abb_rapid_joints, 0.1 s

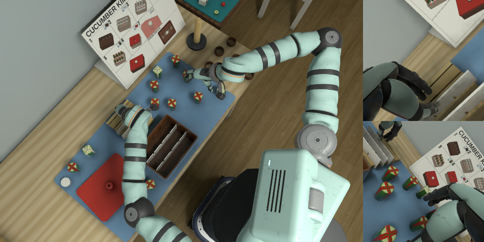R joints 95 89 -78 126 -130 68 -140, 514 -241 164, 0 0 -100, 98 17 0, 81, tips 13 -10 103, 18 89 104, 3 90 105. L joints 84 21 -53 65 63 -92 84, 675 2 78, 0 0 -100, -100 0 0, 14, tips 13 -26 104, 18 -53 105, 4 -53 105. Torso joints 169. Base. Camera 300 165 1105, 18 -26 -95, -80 -60 1
T_ROB_R: MoveAbsJ [95.3,88.8,-78.2,125.6,-129.9,68.5,-140.1], vmax, fine, tool0;
T_ROB_R: g_MoveTo 80.6;
T_ROB_R: Set_thumb [12.6,-10.4,103.3];
T_ROB_R: Set_index [17.8,89.0,104.3];
T_ROB_R: Set_middle [3.4,89.6,105.3];
T_ROB_L: MoveAbsJ [84.2,20.7,-53.2,65.1,63.3,-91.8,83.8], vmax, fine, tool0;
T_ROB_L: g_MoveTo 13.9;
T_ROB_L: Set_thumb [12.7,-26.3,104.4];
T_ROB_L: Set_index [18.1,-53.0,105.4];
T_ROB_L: Set_middle [3.9,-52.8,105.0];
Set_torso [169.0];
Set_base [0.0,0.0,0.0];

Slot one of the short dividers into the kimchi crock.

T_ROB_R: Set_thumb [12.6,-10.3,103.3];
T_ROB_L: MoveAbsJ [82.7,19.9,-54.1,64.0,61.0,-89.1,83.3], vmax, fine, tool0;
T_ROB_L: g_MoveTo 6.0;
T_ROB_L: Set_thumb [12.7,-31.3,104.4];
T_ROB_L: Set_index [18.1,-48.0,105.4];
T_ROB_L: Set_middle [3.9,-48.8,105.0];
Set_base [0.0,0.2,0.0];
